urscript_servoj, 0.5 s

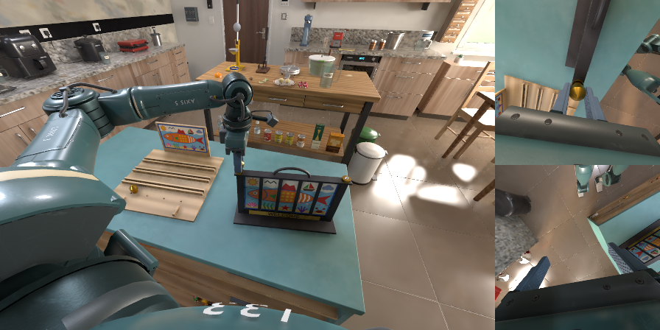R joints 135 60 -99 120 -55 104 -117, 319 -239 418, 0 0 -100, 0 100 0, 110. L joints 88 63 -85 107 -90 94 -18, 438 309 228, 0 0 -100, -88 -48 0, 27. Torso joints 497. Base. Head 34 40. Camera 99 48 585, 63 43 -64, 56 -83 0
servoj([2.3545, 1.0507, -1.7325, 2.1006, -0.9669, 1.8197, -2.0466]) # right
rq_move(0) # right
servoj([1.5340, 1.1081, -1.4815, 1.8595, -1.5715, 1.6337, -0.3157]) # left
rq_move(193) # left
set_torso([0.497])
set_base([0.000, 0.000, 0.0000])
set_head([0.5991, 0.7000])

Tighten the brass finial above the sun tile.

servoj([2.3532, 1.0520, -1.7333, 2.1003, -0.9686, 1.8194, -2.0484]) # right
servoj([1.5312, 1.1033, -1.4788, 1.8602, -1.5763, 1.6318, -1.4292]) # left
rq_move(255) # left
set_base([0.000, 0.000, -0.0001])
set_head([0.5976, 0.7001])
